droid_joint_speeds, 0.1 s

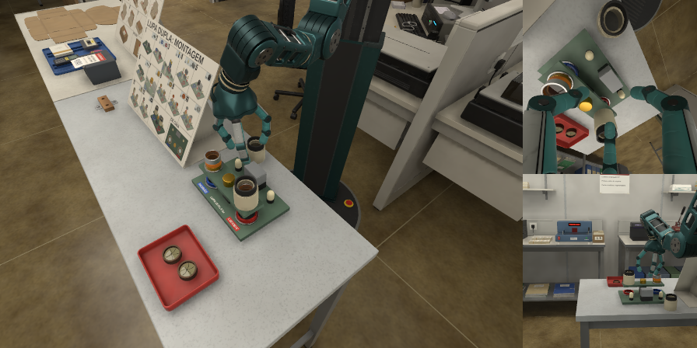R joints 16 21 91 -28 -106 -107, 476 -128 146, 4 22 -97, 13 97 22, 71, tips 0 -44 152, 38 22 152, -38 22 152. Torso joints 830. Base. Camera 939 77 588, -65 -23 -73, -35 94 1

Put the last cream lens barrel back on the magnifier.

[0.09, -0.18, -0.01, 0.04, 0.21, 0.02, 0.52, 0.000, 0.000, 0.000, 0.000, 0.000, 0.000, 0.000, 0.000, 0.000, 0.000, 0.000, 0.000, 0.00]
